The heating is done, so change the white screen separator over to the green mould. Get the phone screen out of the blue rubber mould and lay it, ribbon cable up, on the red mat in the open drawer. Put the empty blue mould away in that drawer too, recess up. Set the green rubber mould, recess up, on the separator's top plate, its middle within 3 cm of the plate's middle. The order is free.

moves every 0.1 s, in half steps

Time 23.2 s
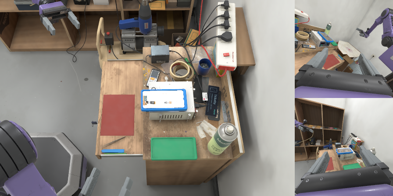C563 R475684285534507594590468470094e436614281 L419702427560507420426468441094e316654454

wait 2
R505500503501500503500
R511502509502502508500
R518504516503504514500
R526506523505506519500e499496509
R534510530506506525500e498496508
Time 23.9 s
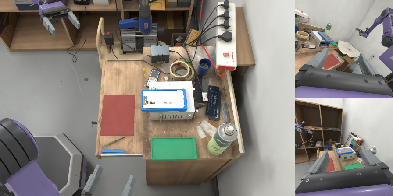C563 R477684287535508593591474468094e436614282 L419702427560507420426467441094e316654454

R540514538506508532500e497494510
R546518547507508539500e500494516
R551524554505510543500e499494521
R553532563503512549500e500494523
R552540569500514554500e499492525
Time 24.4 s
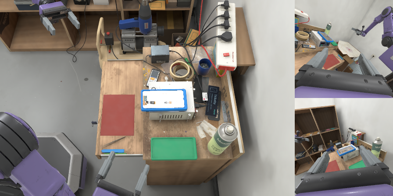C563 R487688297537514592593501462094e436613285 L419702427560507420426467441094e316654454

R549548577496516556500e499492529
R546556582493516559500e497490531
R541564588487518560500e495492535
R532570590482518561500e494490536
R525576590475520560500e493490538
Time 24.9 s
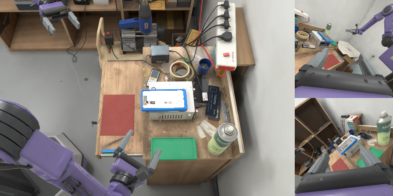C563 R496700314537534586580535451094e436611291 L419702427560507420426467441094e316654454

R517578588470522557500e492490540
R510578583466524552500e491490541
R502576578460526546500e490490543
R497572571457528540500e490490543
R492564563454530530500e489490542
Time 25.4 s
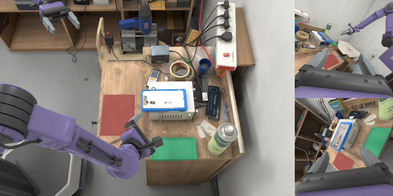C563 R498716331532566568554546430094e434610298 L419702427560507420426467441094e316654454

R492556556453530523500e489492542
R492544551452530513500e487494541
R494532548456530504500e490496540
R496520549459530494500e488496539
R497508547463530487500e492498537
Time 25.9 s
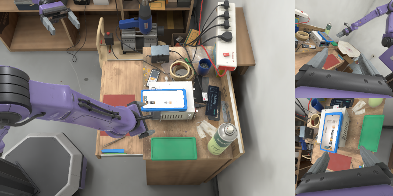C563 R497725343537586536533524409094e432609307 L419702427560507420426467441094e316654454

R499496548468528483500e491500534
R502484548474526477500e492500533
R501474549479524473500e491500530
R499468548485524470500e493500526
R497464547490522470500e493502524
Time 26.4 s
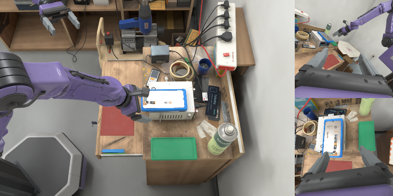C563 R496723353554583512517502402094e430609313 L419702427560507420426467441094e316654454

R495462546494520471500e494502522
R495462544498516473500e495502520
R492462540501514475500e494500517
R491466534502512478500e495500516
R491472527502510480500e494502513
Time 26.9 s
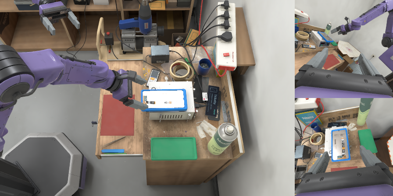C563 R495716361569572503506499400094e429609317 L419702427560507420426467441094e316654454

R492478521502508485500e497502510
R495484516502504489500
hold
hold
R500498500501500498500
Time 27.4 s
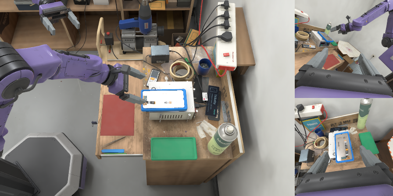C563 R494712365575566501502500400094e428609319 L419702427560507420426467441094e316654454

hold
hold
hold
R504508500500500500460
R510516499500500500460
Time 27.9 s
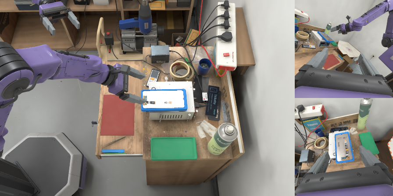C563 R494712365576565501502500400092e428609319 L419702427560507420426467441094e316654454

R521530496500500500460
R529542494500500500476
R536552494
R539556493500498500500
R541558494
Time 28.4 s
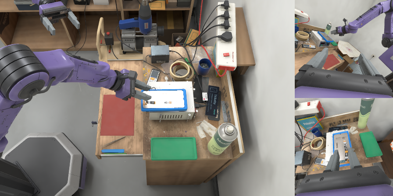C563 R500720364576566501502500400029e435615322 L419702427560507420426467441094e316654454

R539558493
R536556494502498501500
R534550495
R526544495
R520536498e515528514
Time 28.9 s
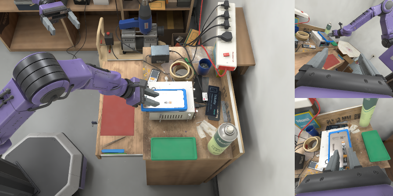C563 R508731363575566502503500400029e442624324 L419702427560507420426467441094e316654454

R512526500e509520512
R509516501
hold
hold
hold
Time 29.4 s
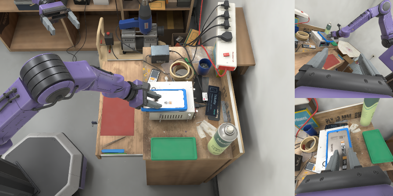C563 R509735363575566502503500400029e443627326 L418702427560507420426468441094e316654454

R500502500500500500470
hold
hold
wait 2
R500496500
R500486500
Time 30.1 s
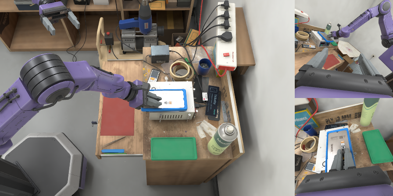C563 R509735363575566502503500400011e443627326 L419702427560507420426467441094e316654454

R502468501
R504446500
R507422500
R510404499e463442468
R512388500
